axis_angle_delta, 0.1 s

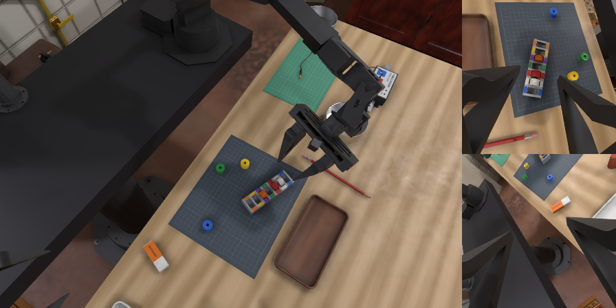R 325 -193 168, 12 76 -64, 85 -41 -33, 66. L 517 201 92, -24 -60 -76, -94 35 2, 47. Camera 559 -82 645, -25 38 -89, 82 57 1

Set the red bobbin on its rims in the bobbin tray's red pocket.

right position: 0.0 0.0 0.0
left position: 0.7 2.1 2.1; rotation: 0.35 0.09 0.93 0.4; gripper: 5.0
